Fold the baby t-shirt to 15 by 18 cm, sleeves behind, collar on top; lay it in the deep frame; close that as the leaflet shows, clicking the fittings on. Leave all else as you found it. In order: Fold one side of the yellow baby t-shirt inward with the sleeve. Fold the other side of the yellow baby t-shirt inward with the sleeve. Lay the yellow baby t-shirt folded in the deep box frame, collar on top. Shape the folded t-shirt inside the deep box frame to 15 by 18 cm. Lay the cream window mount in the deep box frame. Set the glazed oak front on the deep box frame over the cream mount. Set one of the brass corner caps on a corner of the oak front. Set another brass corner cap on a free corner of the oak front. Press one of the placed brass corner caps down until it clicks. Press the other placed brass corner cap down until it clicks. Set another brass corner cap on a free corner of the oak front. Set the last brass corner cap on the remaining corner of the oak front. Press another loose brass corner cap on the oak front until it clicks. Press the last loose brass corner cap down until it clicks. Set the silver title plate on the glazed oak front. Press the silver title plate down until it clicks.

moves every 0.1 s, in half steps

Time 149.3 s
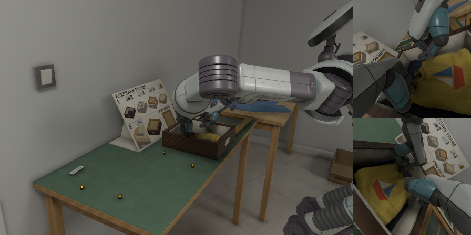C520 R552642610514596526403508525000t567605596i530568655m509555593e640608679 L518652590502600505505505400000t530446600i526441653m509445593e532544463

L508504497
L508502497
L508502497i499498501
L509502496
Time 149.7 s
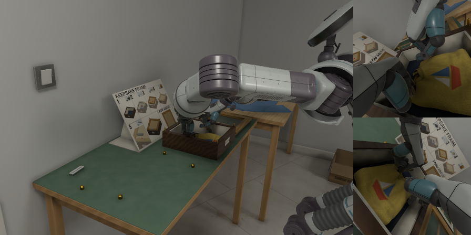C520 R552642610514596526403508525000t567605596i530568655m509555593e640608679 L519653589502600505505505400000t530446600i526441653m509445593e532543463

L509502496
L509504496i500499500
L508504497
L508502497
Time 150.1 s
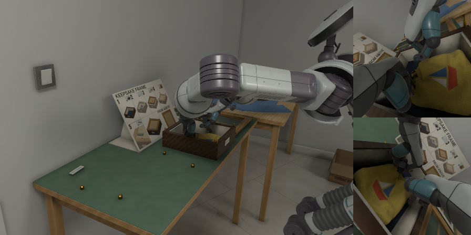C520 R552642610514596526403508525000t567605596i530568655m509555593e640608679 L521653589502600505505505400000t530446600i526440654m509445593e532543462

L509502496
L507504495i499498501
hold
Li500499500
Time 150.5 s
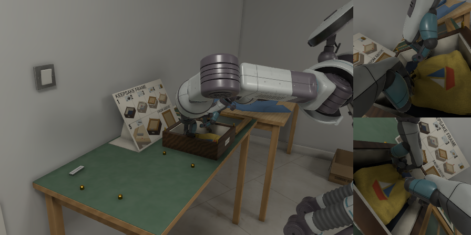C520 R552642610514596526403508525000t567605596i530568655m509555593e640608679 L522652588502600505505505400000t530446600i526439654m509445593e533543461

hold
hold
R498502501 L502504499i500502499
R498506501 Li500502500
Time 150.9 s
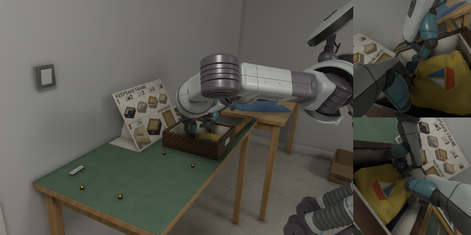C520 R552642610514596526403508525000t567605596i530568655m509555593e640608679 L522652588502600505505505400000t530445600i526439654m509445593e533543461

R498510501
R497512500 Li500501500
R496512501
R497512502 L500502500i500502499
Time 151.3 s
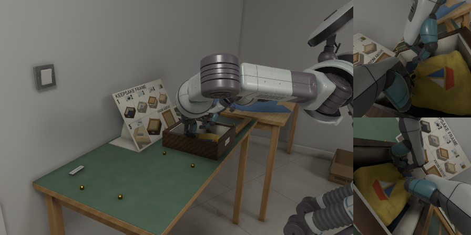C520 R551645610514596526403508525000t567605596i530568655m509555593e640609679 L522653588502600505505505400000t530445600i526441654m509445593e533543461

R498512501
R500512500 Li500502499
R500510500
R500510500 Li500499500
